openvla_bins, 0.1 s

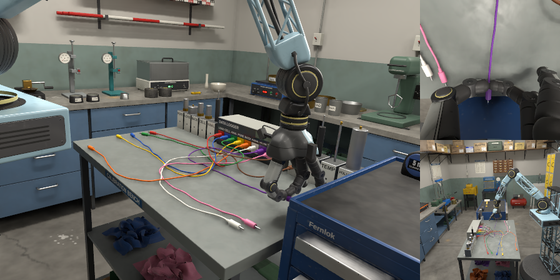R 182 137 781, -3 95 32, 82 -16 56, 0, tips 0 -14 158, 30 104 172, 0 8 160, -30 104 172. Base. Camera 1242, 6 -95 -29

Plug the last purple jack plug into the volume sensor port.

130 122 129 129 113 124 0 128 128 128 128 129 127 128 128 128 128 129 128 128 128 128
